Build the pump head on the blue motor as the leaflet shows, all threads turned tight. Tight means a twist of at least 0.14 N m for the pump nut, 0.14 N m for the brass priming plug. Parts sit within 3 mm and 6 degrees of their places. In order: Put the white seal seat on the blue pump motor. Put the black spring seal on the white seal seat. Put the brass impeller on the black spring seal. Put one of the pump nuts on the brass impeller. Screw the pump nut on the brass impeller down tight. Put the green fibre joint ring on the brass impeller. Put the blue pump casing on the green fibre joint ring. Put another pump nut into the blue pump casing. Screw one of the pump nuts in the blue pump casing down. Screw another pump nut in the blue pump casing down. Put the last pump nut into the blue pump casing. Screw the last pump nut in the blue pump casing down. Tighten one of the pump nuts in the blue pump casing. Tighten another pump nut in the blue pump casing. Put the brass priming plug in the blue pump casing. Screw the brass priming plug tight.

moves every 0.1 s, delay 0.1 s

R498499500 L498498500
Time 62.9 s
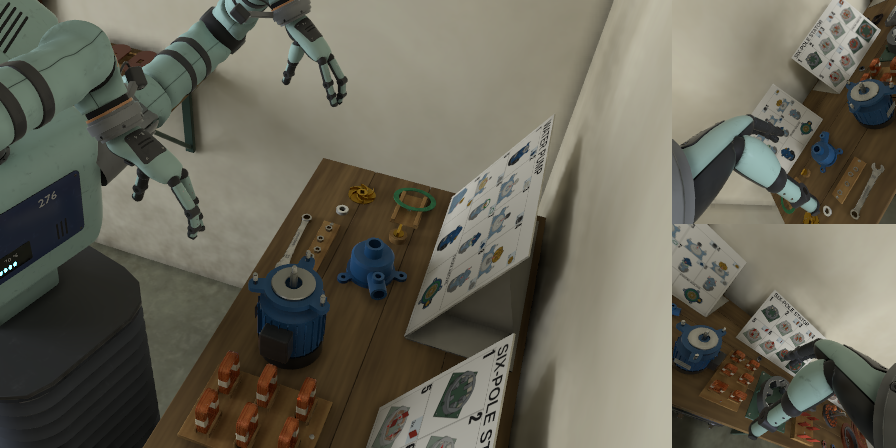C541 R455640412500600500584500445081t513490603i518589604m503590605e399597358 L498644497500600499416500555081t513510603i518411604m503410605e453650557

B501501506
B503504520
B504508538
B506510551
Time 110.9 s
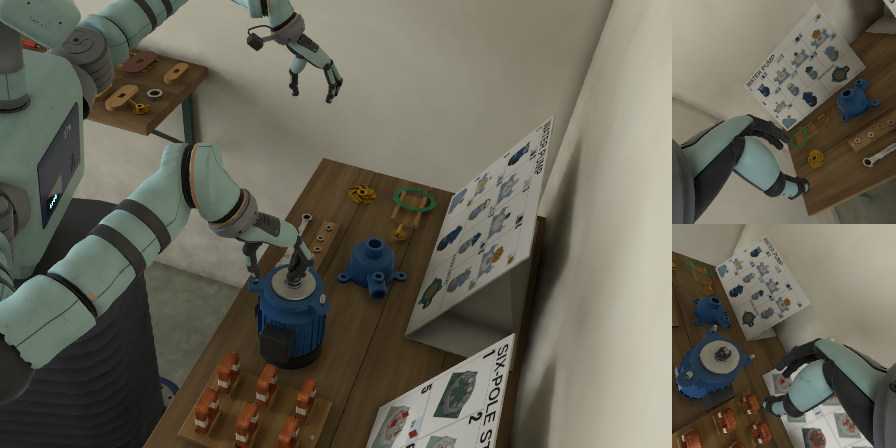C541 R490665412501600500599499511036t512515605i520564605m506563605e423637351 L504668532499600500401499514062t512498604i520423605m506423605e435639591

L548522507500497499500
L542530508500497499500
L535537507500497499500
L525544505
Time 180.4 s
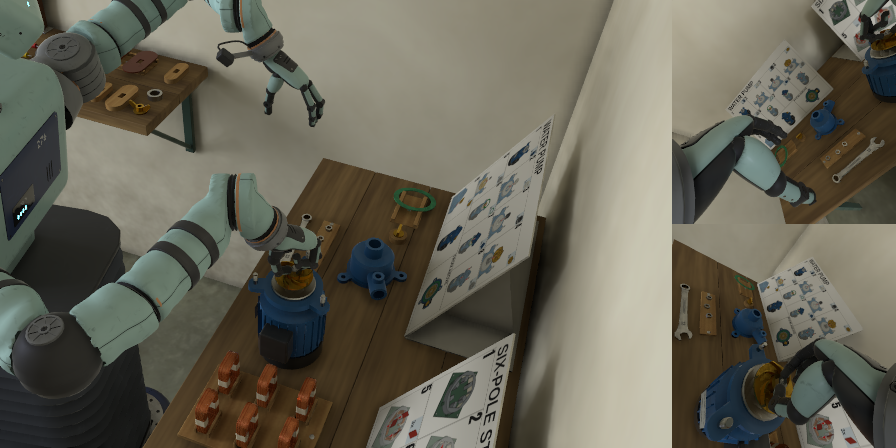C541 R496687434500600500596500528003t512527590i515548591m506537557e434648364 L490666510500600500404500528072t513503604i520418605m505418605e432634582

R498499498500523500500
R499499497500523500500t506516491m500500498
R498499497500522500500
R498499496500519499500
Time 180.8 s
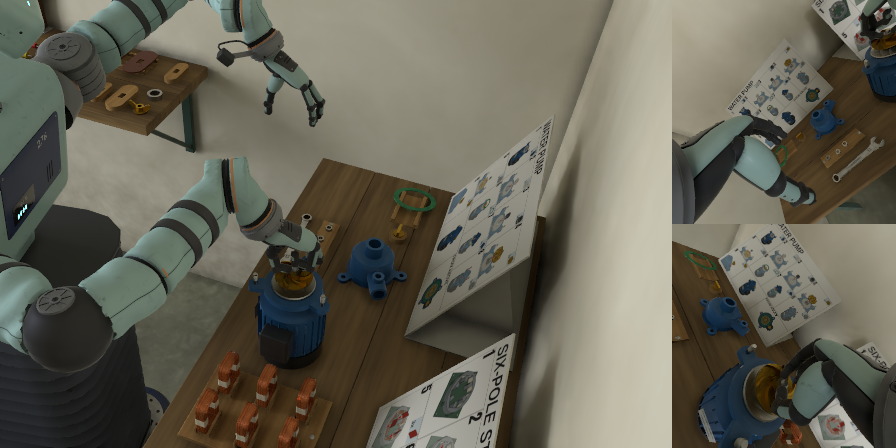C541 R496687434500600500600500495004t510526590i515548592m506537554e437643369 L490666510500600500404500528072t513503604i520418605m505418605e432634582

R498499497500511499500
hold
hold
hold
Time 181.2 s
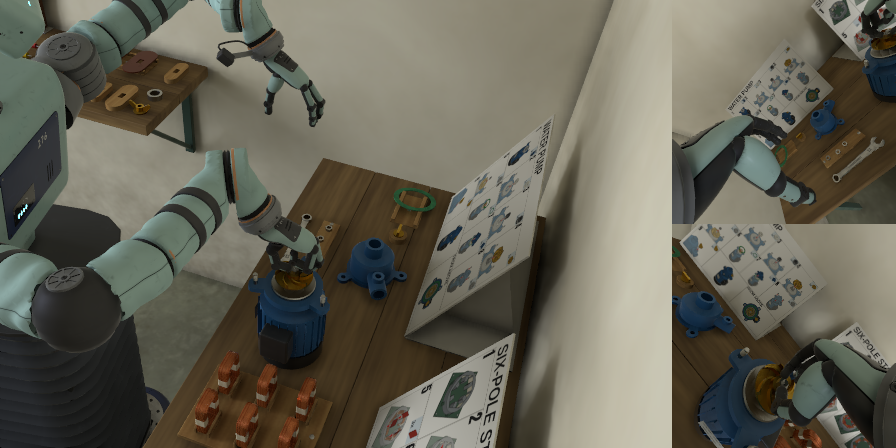C541 R497687434501600500598499481004t510526590i515548592m506537553e437641371 L490666510500600500404500528072t513503604i520418605m505418605e432634581

R498498499
Rt508517490i503485490m500501499
hold
hold
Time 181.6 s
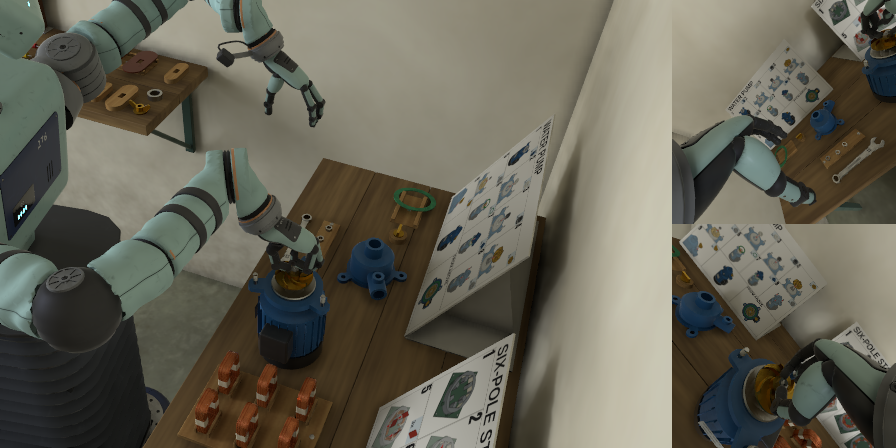C541 R496687433501600500598499481004t511526590i516548592m506538553e437641371 L490666510500600500404500528072t513503604i520418605m505418605e432634581

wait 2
Rt505510496i501491495
Rt500501500i500499500
Rt500499500i500501500
Rt500498500i500502500
R499499499t501497500i500503500
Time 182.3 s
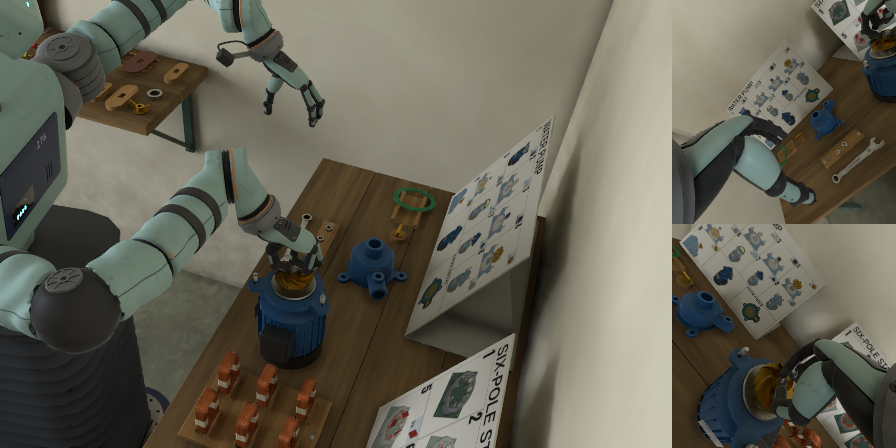C541 R496687433501600500598500481006t511525591i516549592m506538552e437641371 L490666510500600500404500528072t513503604i520418605m505418605e432634582

Rt500497500
Rt501496500i499506500m500499503
Rt502499500m500498506
Ri498506500m500499507
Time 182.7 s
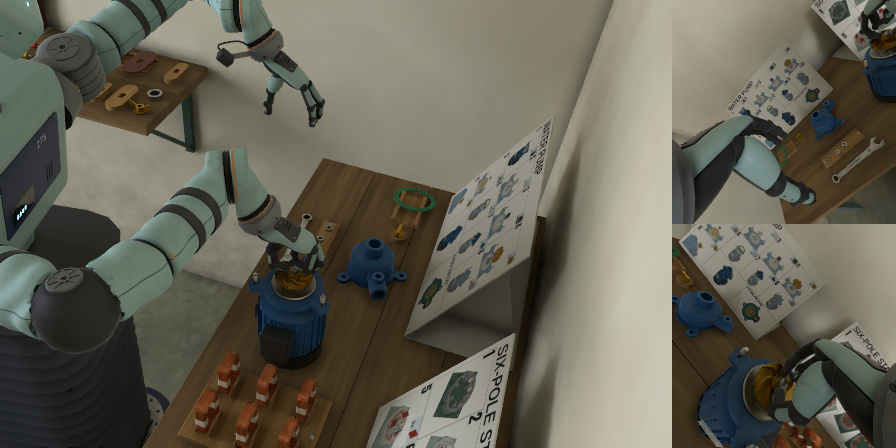C541 R496687433500600500598500481012t512522591i516554592m506537555e437641371 L490666510500600500404500528072t513503604i520418605m505418605e432634582

Rt502501500m500499506
Ri498503499m500500504
hold
Ri500499500m500500502
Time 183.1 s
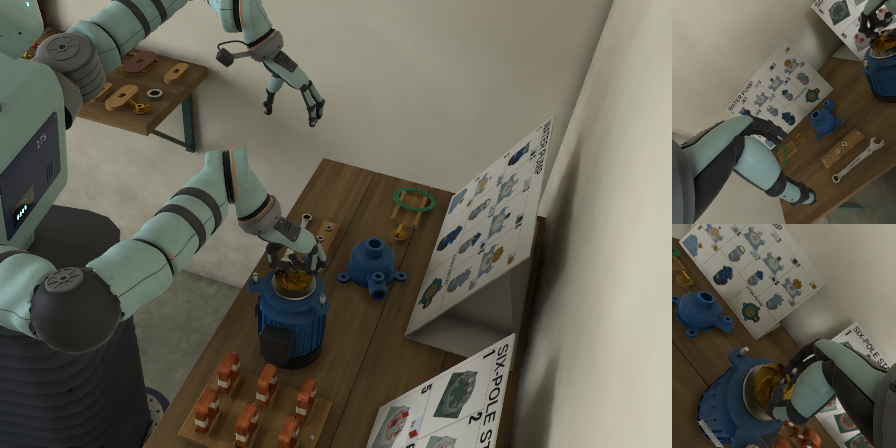C541 R496687433500600500598500481012t514522591i514558591m506536562e437641371 L490666510500600500404500528072t513503604i520418605m505418605e432634582

hold
Ri500498500
R499494499
R498484498i500499500
R496472495
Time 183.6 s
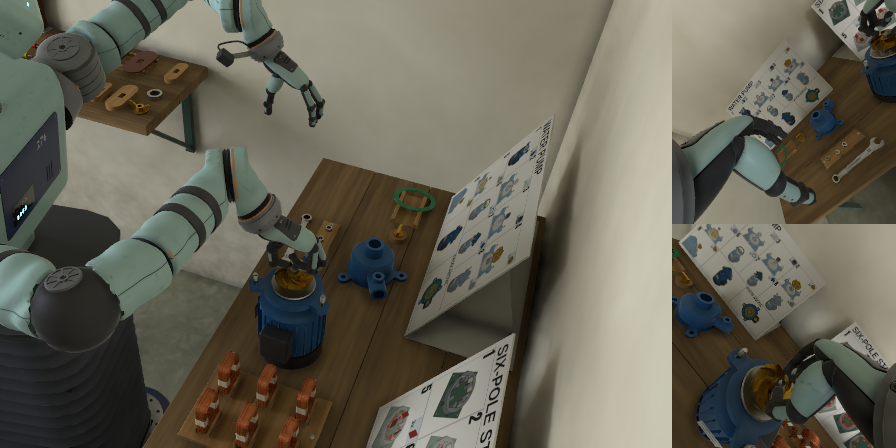C541 R496684433501600500598499481011t514523591i514556591m506536562e437640371 L490666510500600500404500528072t513503604i520418605m505418605e432634582

R493459490
R488456483500499501500
R482465473500496501500
R477478464500494500500
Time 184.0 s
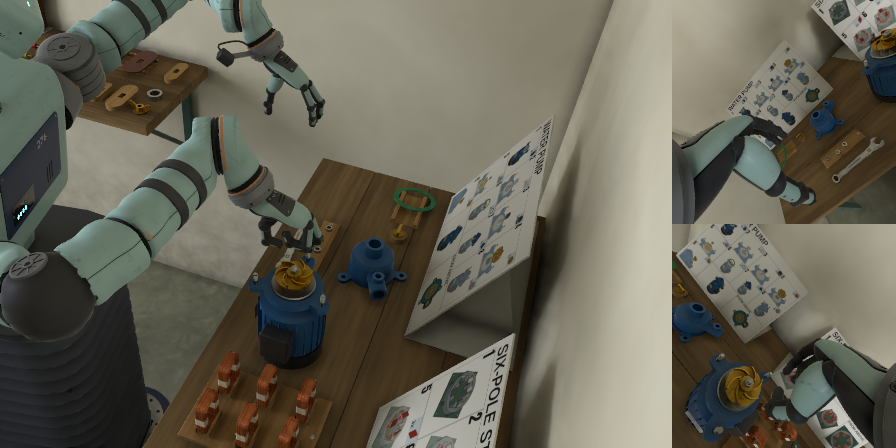C541 R492668426500600500599500484011t514523591i514556591m506536562e430632364 L490666510500600500404500528072t513503604i520418605m505418605e432634582

R474490456500494500500
R471496452499494501500
R470499452499494501500
R471500456500494501500
